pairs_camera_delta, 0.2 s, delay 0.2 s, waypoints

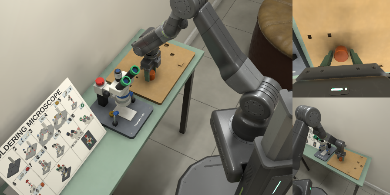R 21 -109 1672, 1 64 77, 49 -67 55, 56. Base. Camera 1236, -1 -64 -77

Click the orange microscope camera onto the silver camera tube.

position x=+0 y=+0 z=+0 rotation rx=+0.2 ry=+0.0 rz=+0.0 grip=-25 | base forward=-1 left=+0 turn_left=+0.0
